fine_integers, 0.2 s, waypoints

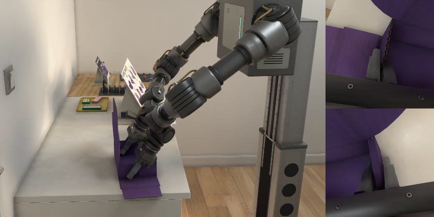R 538 -125 28, 59 -1 -81, 0 -100 1, 14. L 528 85 18, 58 0 -82, 1 -100 0, 2. Base. Camera 680 1500 745, -18 -93 -31, -98 18 1
53760,-12477,2809,29763,66,9722,1413,52816,8476,1834,-29917,-141,-9540,242,0,0,0

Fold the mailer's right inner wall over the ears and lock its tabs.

53807,-12475,2524,29710,134,9775,1399,53045,8639,833,-30160,-168,-8832,39,3,0,7
